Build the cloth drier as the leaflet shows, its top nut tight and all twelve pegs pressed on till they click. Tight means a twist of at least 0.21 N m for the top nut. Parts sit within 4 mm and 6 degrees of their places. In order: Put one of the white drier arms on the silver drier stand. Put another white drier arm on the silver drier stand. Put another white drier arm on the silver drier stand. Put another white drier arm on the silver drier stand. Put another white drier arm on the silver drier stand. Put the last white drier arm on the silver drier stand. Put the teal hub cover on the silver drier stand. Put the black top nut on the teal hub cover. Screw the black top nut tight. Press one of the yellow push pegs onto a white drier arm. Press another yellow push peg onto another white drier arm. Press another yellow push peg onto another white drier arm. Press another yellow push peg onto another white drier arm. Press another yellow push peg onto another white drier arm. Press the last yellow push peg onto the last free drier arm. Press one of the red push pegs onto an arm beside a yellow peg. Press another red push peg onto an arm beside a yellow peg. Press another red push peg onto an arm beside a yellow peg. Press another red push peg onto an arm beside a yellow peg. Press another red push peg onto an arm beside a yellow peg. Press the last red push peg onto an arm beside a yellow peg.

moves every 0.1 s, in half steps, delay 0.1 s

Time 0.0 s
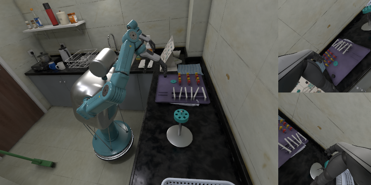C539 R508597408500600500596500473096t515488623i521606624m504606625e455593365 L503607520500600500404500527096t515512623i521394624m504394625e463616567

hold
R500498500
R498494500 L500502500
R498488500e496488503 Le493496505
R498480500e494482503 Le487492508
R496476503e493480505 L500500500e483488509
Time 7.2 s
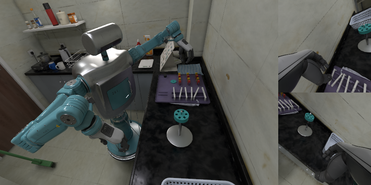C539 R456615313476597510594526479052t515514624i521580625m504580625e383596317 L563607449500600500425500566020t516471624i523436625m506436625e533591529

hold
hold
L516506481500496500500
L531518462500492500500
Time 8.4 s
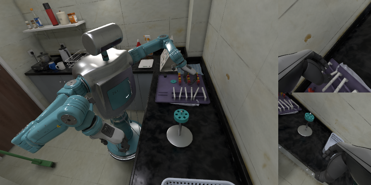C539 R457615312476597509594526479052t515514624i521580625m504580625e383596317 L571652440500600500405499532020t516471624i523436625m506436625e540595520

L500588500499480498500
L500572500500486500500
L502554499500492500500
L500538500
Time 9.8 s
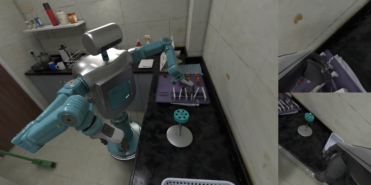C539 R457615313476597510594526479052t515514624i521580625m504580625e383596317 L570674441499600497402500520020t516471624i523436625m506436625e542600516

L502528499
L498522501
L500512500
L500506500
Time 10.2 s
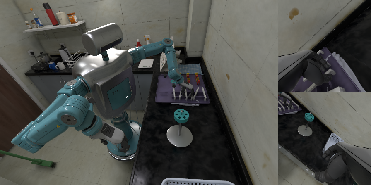C539 R457615312476597510594526479052t515514624i521580625m504580625e383596317 L570680441499600497402500520020t516471624i523436625m506436625e543601514

hold
hold
L500500500t500498500i500502500m500502500
Lt500495500i500504500m500504500
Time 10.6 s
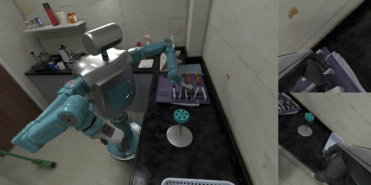C539 R457615312476597510594526479052t515514624i521580625m504580625e383596317 L570681441500600497402500520020t516471624i523436625m506436625e543601514

hold
Lt499496500i500505500m500504500
Lt499496500i500505500m500504500
Lt500496500i500505500m500504500
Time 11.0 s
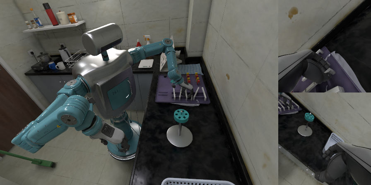C539 R457615312476597510594526479052t515514624i521580625m504580625e383596317 L570681441499600497402500520010t515466624i523441625m506441625e543601514

Lt500496500i500505500m500504500
Lt500498499i500501499m500500499
Lt501494498i500502499m500502499
Lt501489496i499503498m500503498
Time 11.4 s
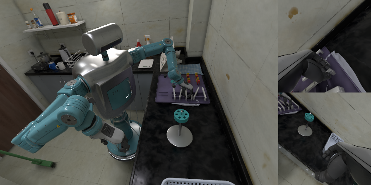C539 R457615312476597510594526479052t515514624i521580625m504580625e383596317 L570680441499600497402500520007t515465625i524443626m506442625e543601514

Li499504498m500504498
Lt501490497i499505498m500505498
hold
hold
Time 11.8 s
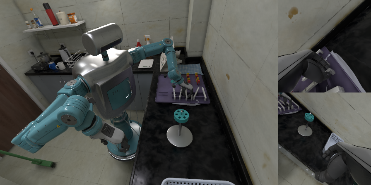C539 R457615312476597510594526479052t515514624i521580625m504580625e383596317 L570681441499600497402500520006t515463624i524443625m506442625e543601514

hold
L500496500
L500492500
L500484500
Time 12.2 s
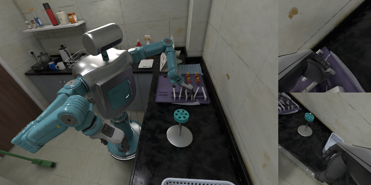C539 R457615312476597510594526479052t515514624i521580625m504580625e383596317 L570680441499600497402500520006t515463624i524443625m507443625e543601514

L500478500
L500472500
L500468500
L500478500
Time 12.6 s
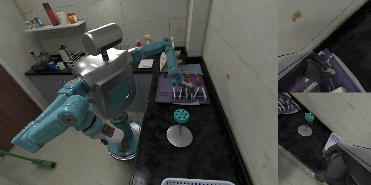C539 R457615312476597510594526479052t515514624i521580625m504580625e383596317 L570675441499600497402500520006t515463624i524443625m507442625e542600515

hold
hold
hold
hold
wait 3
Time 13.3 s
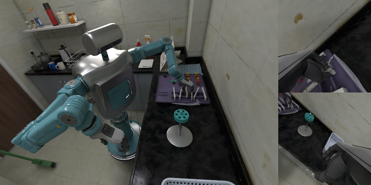C539 R457615312476597510594526479052t515514624i521580625m504580625e383596317 L570673441499600497402500520006t515463624i524443625m507442625e542600516

hold
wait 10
L500494500
L499472498500502500500
L499444496500504500500
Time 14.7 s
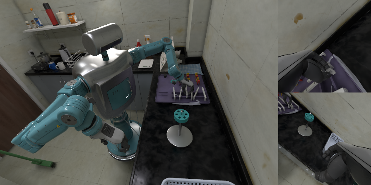C539 R457615312476597510594526479052t515514624i521580625m504580625e383596317 L570672441499600497402500520006t515463624i524443625m507442625e541599517

L498418494501506502500
L496400488503508500500
L492386479502512499500t502491497i499505499m499506497e500464497
L489378468500514500500
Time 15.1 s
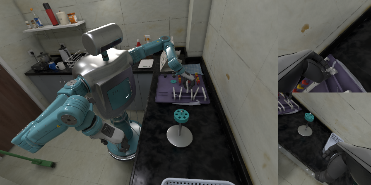C539 R457615312476597510594526479052t515514624i521580625m504580625e383596317 L569653439499600498403500525006t515463624i524443625m507442625e540594519

L484378455500514500500
L478386444503514500500
L472400426503516500500
L465420406502516499500e519440416
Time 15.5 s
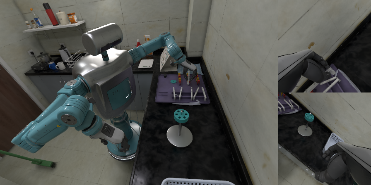C539 R457615313476597509594526479052t515514624i521580625m504580625e383596317 L566630430499600498406500534006t516464624i524443625m506443625e542587513

L458454391502514499500e516444395
L456482381500514500500e512456389
L453498378500516500500e505470384
L453500378500516500500e498478384
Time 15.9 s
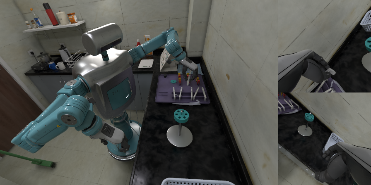C539 R457615312476597509594526479052t515514624i521580625m504580625e383596317 L557619407499600500410500545006t516464624i524443626m506443625e546575492

L453500380499514498500e490486387
L456502388499512498500e482490393
L464510402500512500500e481498412
L470520417499510498500e481506424
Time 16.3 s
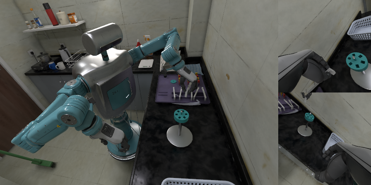C539 R457615312476597509594526479052t515514624i521580625m504580625e383596317 L547619382500600501416500554006t516464624i524443626m506443625e544572467

L478532441497506500500e486512445
L486540461497504500500t501490497m500504498e496520468
L493534480499504498500e501518484
L497528492500502500500e501514492
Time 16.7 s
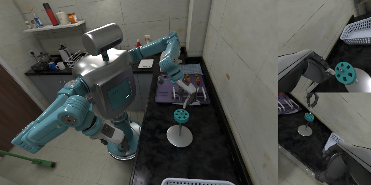C539 R457615312476597509594526479052t515514624i521580625m504580625e383596317 L542626367500600500419500559006t516464624i524443626m506443625e541575453

L500516497
hold
hold
hold
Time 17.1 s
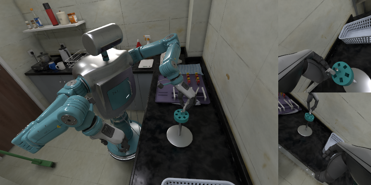C539 R457615312476597510594526479052t515514624i521580625m504580625e383596317 L542629367500600500419500559006t516464624i524443626m506443625e541576453

L498502507502500493500
L496504511504502489500
L496504508504502492500
L498506504
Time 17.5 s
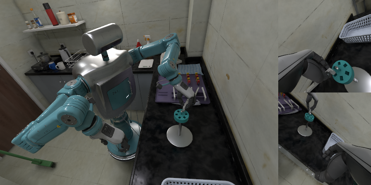C539 R457615312476597510594526479052t515514624i521580625m504580625e383596317 L541629368504600502420502560006t516464624i524443626m506443625e541575453

L500510500
L500512500
L500512500
L500512500
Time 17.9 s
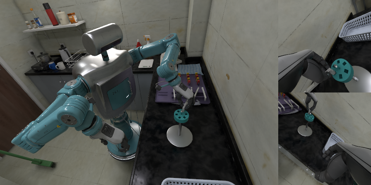C539 R457615312476597510594526479052t515514624i521580625m504580625e383596317 L541631369505600503420503560006t516464624i524443626m506443625e541576452

hold
hold
hold
L500506500500500497500
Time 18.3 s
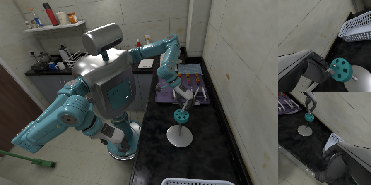C539 R457615312476597510594526479052t515514624i521580625m504580625e383596317 L541633369505600503420503560006t516464624i524443626m506443625e541577452

L500514500
L499518498500500497500
L500514500
L500510500
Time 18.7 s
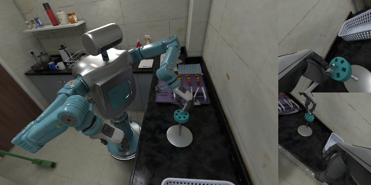C539 R457615312476597510594526479052t515514624i521580625m504580625e383596317 L541636368507600503420504560006t515464624i524443625m506443625e541578451

hold
hold
Lt500490497i499505498
Lt500493498i499504499m500503499
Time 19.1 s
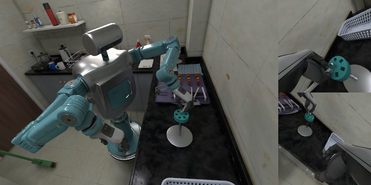C539 R457615312476597510594526479052t515514624i521580625m504580625e383596317 L541636369507600503420504560006t515464624i524443625m506443625e541578451

L502498499t500498500i500501500m500501500
Lt501500500i500499500m500499500
L500496500t501501500i500498500m500499500
L500494500t500501500i500497500m500498500
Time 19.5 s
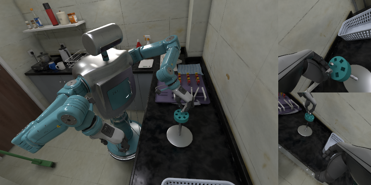C539 R457615312476597510594526479052t515514624i521580625m504580625e383596317 L541636368507600503420504560008t515466625i524442626m506442625e541578451

L500492500t500502500i500497500m500497500
L500490500t500505500i500494500m500495500
L500484500
L500474500t500503500m500497500
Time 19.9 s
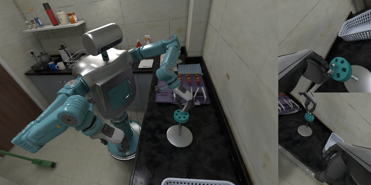C539 R457615312476597510594526479052t515514624i521580625m504580625e383596317 L541634368507600503420504560017t515470625i524437626m506438625e541577452

L500468500m500498500
L502462503e493474508
L514448522
L529438546500498500500
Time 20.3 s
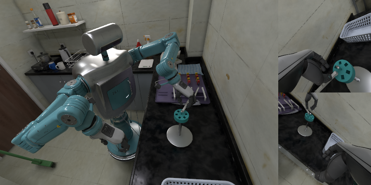C539 R457615312476597510594526479052t515514624i521580625m504580625e383596317 L542625370507600503420504560020t515471625i524436626m506436625e540572455

L548456577500498503500
L564480599
L571494612e524514622
L572498613500498503500e513516620
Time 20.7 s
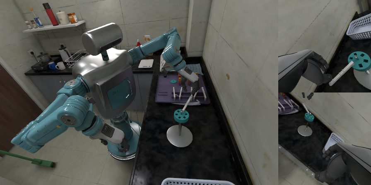C539 R457615312476597510594526479052t515514624i521580625m504580625e383596317 L555619390506600502419504559020t515471625i524436626m506436625e545573476

L572500613
L572500613500498503500
L572502613
L571510612500498503500
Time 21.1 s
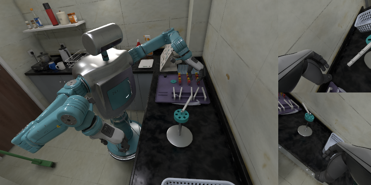C539 R457615312476597510594526479052t515514624i521580625m504580625e383596317 L570619415504600501419503558020t515471625i524436626m506436625e545580502

L566536605
L561562594501498502500e473544578
L553588580501498502500
L543602568500498503500
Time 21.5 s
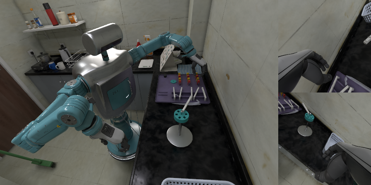C539 R457615312476597510594526479052t515514624i521580625m504580625e383596317 L582628433503600501418502557020t515471625i524436626m506436625e541588515

L532614553500498503500
L526616541
L518610527498498501500
L512598519
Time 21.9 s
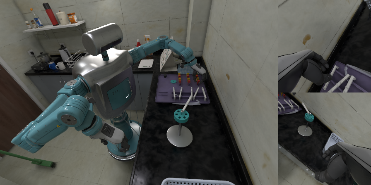C539 R457615312476597510594526479052t515514624i521580625m504580625e383596317 L589653444501600501417500556020t515471625i524436626m506436625e538596523

L506584511
L504568505
L501552502
L501538502e507500490
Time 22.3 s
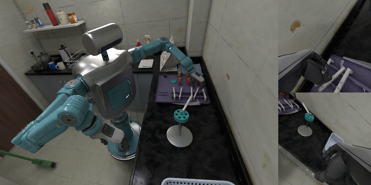C539 R457615312476597510594526479052t515514624i521580625m504580625e383596317 L590670446500600500417500556020t515471625i524436626m506436625e538600523

L500520500
L500504500500500500500
hold
hold
L500512497496500501500
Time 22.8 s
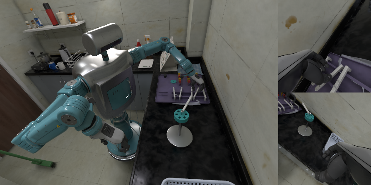C539 R457615312476597510594526479052t515514624i521580625m504580625e383596317 L590673446500600500417500556020t515471625i524436626m506436625e539600521

L501526494494502502500
L500530497496502501500
L500526500
L498520501
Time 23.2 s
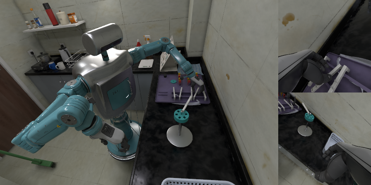C539 R457615312476597510594526479052t515514624i521580625m504580625e383596317 L590678445499600497418501557020t515471625i524436626m506436625e540601520

L500512500
L503506498500496500500
L505502496500490500500
L506500495500488500500
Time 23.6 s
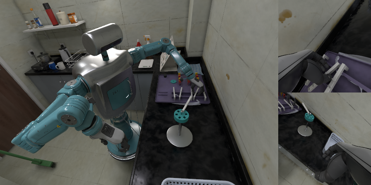C539 R457615312476597510594526479052t515514624i521580625m504580625e383596317 L591681445500600497417501556020t515471625i524436626m506436625e540602519

L508500494500486500500
L508500494500484500500
L506500495500486500500
L503496498500492500500
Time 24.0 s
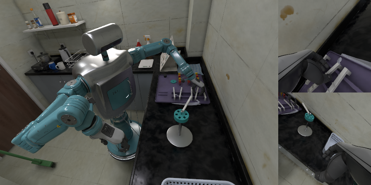C539 R457615312476597510594526479052t515514624i521580625m504580625e383596317 L592681444500600497411501546020t515471625i524436626m506436625e541602517

L500490500500496500500
L497480492500492500500
L492476483501486502500
L486480475501490502500
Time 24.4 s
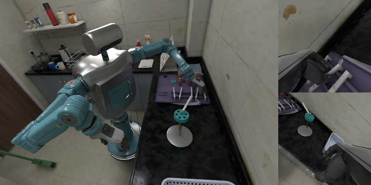C539 R457615313476597510594526479052t515514624i521580625m504580625e383596317 L592678443500600497409501541020t515471625i524436626m506436625e542602517

L481486472500496500500
L485490476
L491496484
L497498492
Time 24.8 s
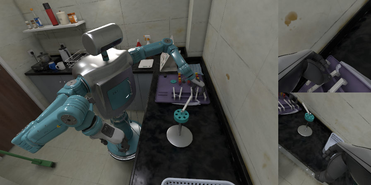C539 R457615312476597510594526479052t515514624i521580625m504580625e383596317 L589675438500600497407501536020t515471625i524436626m506436625e543601514

hold
hold
hold
hold
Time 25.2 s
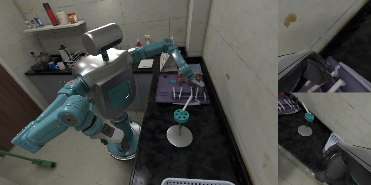C539 R457615312476597510594526479052t515514624i521580625m504580625e383596317 L589675437500600497407501537020t515471625i524436626m506436625e544601513

hold
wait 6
L499502498500502500500
L497504500500508500500
L496508501500516500500
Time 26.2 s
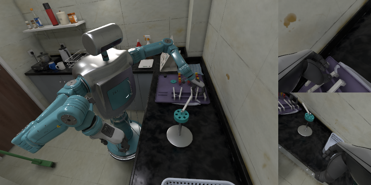C539 R457615312476597510594526479052t515514624i521580625m504580625e383596317 L588675437500600497407501538020t515471625i524436626m506436625e544601513

L496510501500512500500
L498510501
L500516500
L500524500e504498492
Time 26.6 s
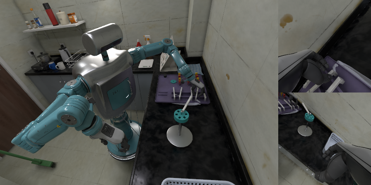C539 R457615312476597510594526479052t515514624i521580625m504580625e383596317 L588677437499600497410501544020t515471625i524436626m506436625e543601514

L500520500
L502510499t500496500i500503500m500502500
L500506500t500494500i500506500m500504500
Lt500494500
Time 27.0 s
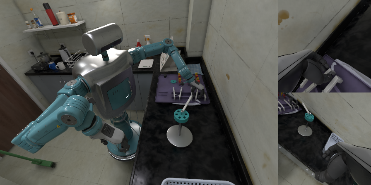C539 R457615312476597510594526479052t515514624i521580625m504580625e383596317 L588681437499600497410501544017t515469625i524437626m506437625e544602512

Lt500494500i500506500m500504501
Lt500495500i500506500m500504501
Lt500498500m500505500
Lt500498499i500503499m500502499
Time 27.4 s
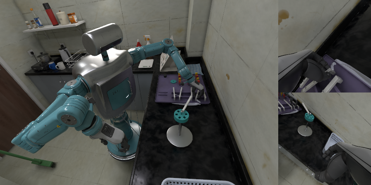C539 R457615312476597510594526479052t515514624i521580625m504580625e383596317 L588681437499600497410501544007t515464625i524443626m506441626e544602512

Lt501493497i499503498m500502498
Lt501488496i499504498m500503498
Lt501486496i499505498m500505498
L500498500t501488496i499506498
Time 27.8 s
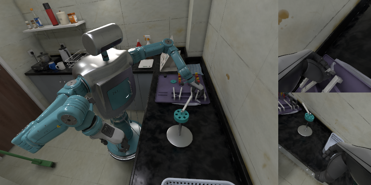C539 R457615312476597510594526479052t515514624i521580625m504580625e383596317 L588681437499600497410501544006t515464624i524443626m507442625e544602512

L500496500
L500492500
L500486500
L500478500
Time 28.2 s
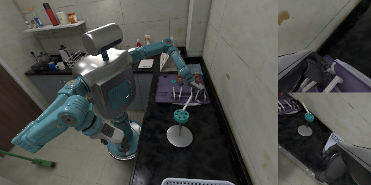C539 R457615312476597510594526479052t515514624i521580625m504580625e383596317 L588680437499600497410501544005t515463624i525443626m507442626e544601513

L500470500
L499462498500502500500
L498442497500508500500
L499418496500516500500
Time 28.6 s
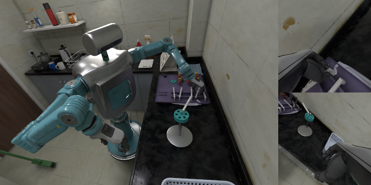C539 R457615312476597510594526479052t515514624i521580625m504580625e383596317 L588672437499600497411501545005t515463624i525443626m507442626e543600514

L494398489503526500500
L490388483503534500500
L484384472500540500500
L479386466500542500500e504466489
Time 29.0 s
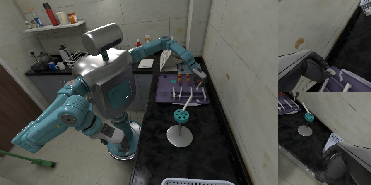C539 R457615312476597510594526479052t515514624i521580625m504580625e383596317 L586650434499600498422501563005t515463624i525443626m507442626e541596518

L474392455503542500500t502489497i498507498m499506497
L467398442502544499500
L461414432502544499500
L456432425502540499500
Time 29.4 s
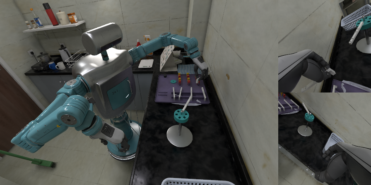C539 R457615312476597510594526479052t515514624i521580625m504580625e383596317 L580627423499600499446501584005t515463625i524444626m506442625e542589514

L455456426500534500500e514466442
L460476433500528500500
L476490458500516500500
L492498486500506500500
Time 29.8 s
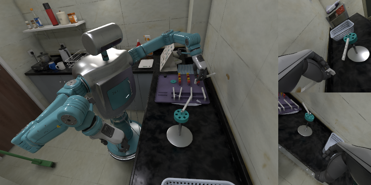C539 R457615312476597510594526479052t515514624i521580625m504580625e383596317 L571618409500600500468500595005t515463625i524444626m506442625e546582502

hold
hold
B500500499
B500500490
